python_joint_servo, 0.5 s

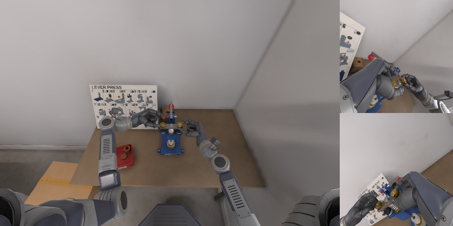R joints -33 -15 22 104 76 -17 14, 481 -54 237, 42 90 -12, 90 -43 0, 11, tips 14 31 124, 15 68 126, 7 45 63, -10 43 56, -22 42 51. L joints -4 20 20 77 77 -88 1, 490 47 261, -33 -94 -12, -94 33 0, 22, tips 15 -21 124, 15 -73 125, 7 -44 74, -10 -41 66, -21 -39 60. Torso joints 653. Base. Head 0 49. Camera 112 2 752, 66 0 -75, 0 -100 0
right.servo_j([-0.577, -0.269, 0.384, 1.819, 1.334, -0.290, 0.250])
right.gripper.move(0.011)
right.move_thumb(0.014, 0.031, 0.124)
right.move_index(0.015, 0.068, 0.126)
right.move_middle(0.007, 0.045, 0.063)
right.move_ring(-0.010, 0.043, 0.056)
right.move_little(-0.022, 0.042, 0.051)
left.servo_j([-0.069, 0.349, 0.347, 1.337, 1.352, -1.541, 0.026])
left.gripper.move(0.022)
left.move_thumb(0.015, -0.021, 0.124)
left.move_index(0.015, -0.073, 0.125)
left.move_middle(0.007, -0.044, 0.074)
left.move_ring(-0.010, -0.041, 0.066)
left.move_little(-0.021, -0.039, 0.060)
torso.move(0.653)
base.move(0.000, 0.000, 0.000)
head.move(0.001, 0.849)

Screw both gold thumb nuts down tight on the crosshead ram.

right.servo_j([-0.572, -0.270, 0.384, 1.818, 1.328, -0.288, 0.254])
right.gripper.move(0.024)
right.move_thumb(0.014, 0.020, 0.124)
right.move_index(0.015, 0.073, 0.126)
right.move_middle(0.007, 0.044, 0.069)
right.move_ring(-0.010, 0.042, 0.061)
right.move_little(-0.022, 0.040, 0.055)
left.servo_j([-0.069, 0.350, 0.347, 1.334, 1.352, -1.540, 0.026])
left.move_thumb(0.015, -0.020, 0.124)
left.move_index(0.015, -0.072, 0.125)
